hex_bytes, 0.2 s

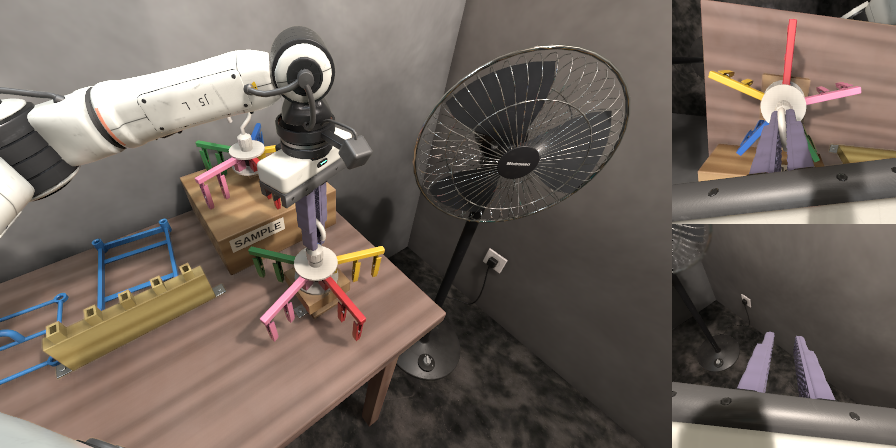R 653 330 104, 30 64 70, 92 0 -39, 28. L -36 363 343, 0 100 0, -63 0 -77, 7. Base. Head 18 44. Camera 546, 0 69 72, 100 0 0

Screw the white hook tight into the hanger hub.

800800800800800800C898037FB7D97FB802720FFF800800800800800
